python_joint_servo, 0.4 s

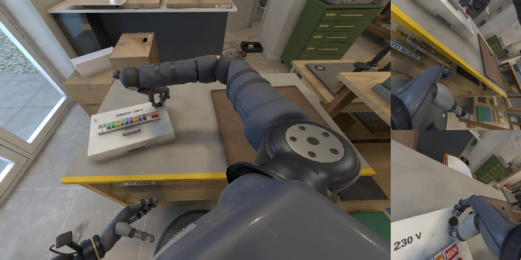R joints 82 38 -91 89 52 -104 119, 600 -277 79, 1 0 -100, 34 -94 1, 35, tips 15 22 124, 24 73 125, 7 71 125, -10 40 66, -21 39 59. L joints -20 20 -13 127 76 -76 35, 236 10 23, -60 -78 -18, -76 49 42, 96, tips 15 12 123, 21 -106 124, 4 -106 125, -13 -107 122, -28 -104 102. Torso joints 580. Base. Head -43 53. Camera 105 -50 544, 44 -41 -80, -68 -73 0
right.servo_j([1.438, 0.665, -1.580, 1.559, 0.901, -1.810, 2.084])
right.gripper.move(0.035)
right.move_thumb(0.015, 0.022, 0.124)
right.move_index(0.024, 0.073, 0.125)
right.move_middle(0.007, 0.071, 0.125)
right.move_ring(-0.010, 0.040, 0.066)
right.move_little(-0.021, 0.039, 0.059)
left.servo_j([-0.341, 0.341, -0.229, 2.220, 1.318, -1.328, 0.611])
left.gripper.move(0.096)
left.move_thumb(0.015, 0.012, 0.123)
left.move_index(0.021, -0.106, 0.124)
left.move_middle(0.004, -0.106, 0.125)
left.move_ring(-0.013, -0.107, 0.122)
left.move_little(-0.028, -0.104, 0.102)
torso.move(0.580)
base.move(0.000, 0.000, 0.000)
head.move(-0.748, 0.919)

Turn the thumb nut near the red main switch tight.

right.servo_j([1.466, 0.928, -1.638, 1.789, 0.837, -1.245, 1.359])
right.gripper.move(0.026)
right.move_thumb(0.015, 0.023, 0.125)
right.move_index(0.024, 0.071, 0.125)
right.move_middle(0.006, 0.071, 0.125)
left.servo_j([-0.341, 0.341, -0.230, 2.220, 1.317, -1.328, 0.611])
head.move(-0.747, 0.919)
